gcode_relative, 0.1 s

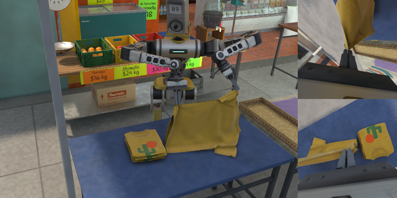R 530 -36 292, 40 9 -91, 18 -98 -2, 3. L 460 306 349, 45 52 -73, -89 25 -37, 3. Base. Camera 1948 -224 1091, -88 2 -48, 1 100 2

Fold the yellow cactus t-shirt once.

T1 G91 G1 X-6.4 Y-1.1 Z-6.0 A-0.1 B1.0 C0.0 S0.0
T2 G91 G1 X-6.1 Y-0.9 Z-5.4 A-0.2 B1.0 C-0.3 S2.6
